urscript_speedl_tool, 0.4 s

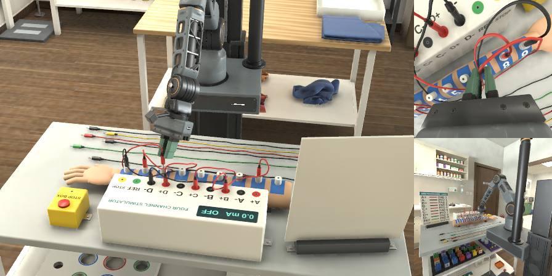R -113 898 1302, -26 85 -46, -87 1 50, 10. Base. Camera 1035, 0 54 84, 100 0 0

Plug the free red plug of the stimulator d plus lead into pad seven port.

speedl(in_tool([-0.015, -0.001, 0.022, 0.00, 0.00, 0.00]), a=5)
rq_move(255)
set_base([0.000, 0.000, 0.000])
